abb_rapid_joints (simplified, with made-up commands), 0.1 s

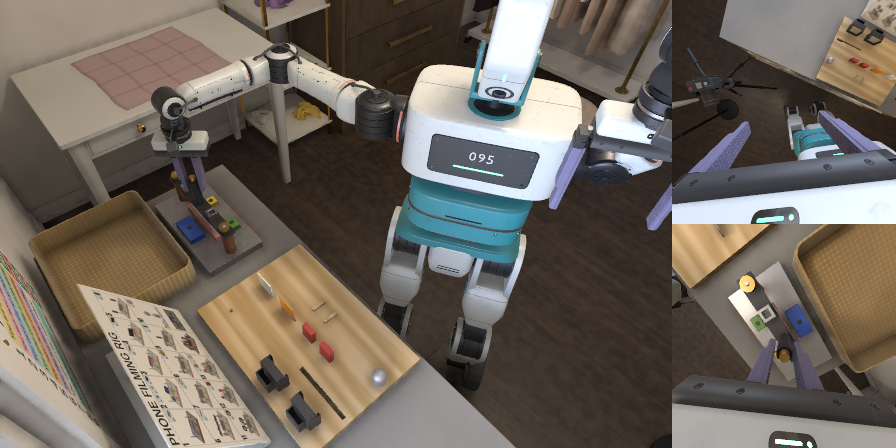R joints 88 119 -88 86 -89 90 129, 161 -702 178, 0 0 -100, 31 -95 0, 32. L joints 162 33 -117 90 147 -109 52, 325 183 536, 0 0 -100, 0 -100 0, 128. Torso joints 385. Base. Camera 915 -40 1052, -63 -22 -75, -32 95 -1
T_ROB_R: MoveAbsJ [88.1,118.6,-88.2,86.0,-89.2,90.2,129.2], v10, fine, tool0;
T_ROB_R: g_MoveTo 31.7;
T_ROB_L: MoveAbsJ [161.5,33.2,-117.0,89.8,146.9,-108.6,51.9], v10, fine, tool0;
T_ROB_L: g_MoveTo 128.0;
Set_torso [385.4];
Set_base [0.0,0.0,0.0];

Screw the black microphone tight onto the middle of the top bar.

T_ROB_R: MoveAbsJ [87.7,118.6,-87.9,86.0,-89.0,90.1,101.7], v20, fine, tool0;
T_ROB_L: MoveAbsJ [161.6,33.1,-117.0,89.7,147.0,-108.7,51.9], v10, fine, tool0;
